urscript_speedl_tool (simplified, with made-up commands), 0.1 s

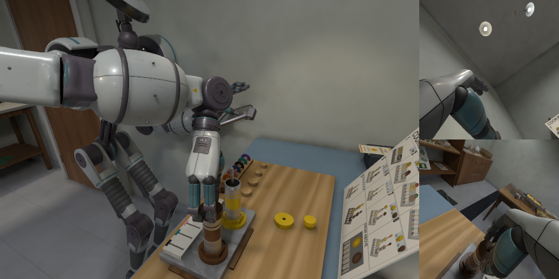R -18 356 436, 1 100 0, -30 0 -95, 43, tips 21 25 153, 34 89 155, 9 88 154. L 145 294 1070, 87 2 -50, 3 100 8, 119, tips 21 14 152, 30 -130 154, 6 -130 154. Base. Camera 543, -2 40 92, 100 5 0

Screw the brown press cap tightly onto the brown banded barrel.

right: speedl(in_tool([-0.003, 0.005, -0.001, -0.04, -0.07, 0.07]), a=5)
right: rq_move(194)
right: set_thumb([0.000, 0.000, 0.000])
right: set_index([-0.007, -0.017, 0.003])
right: set_middle([0.000, 0.000, 0.000])
left: speedl(in_tool([0.000, 0.000, 0.000, 0.00, 0.00, 0.00]), a=5)
left: rq_move(0)
left: set_thumb([0.000, 0.000, 0.000])
left: set_index([0.000, 0.000, 0.000])
left: set_middle([0.000, 0.000, 0.000])
set_base([0.000, 0.000, 0.00])
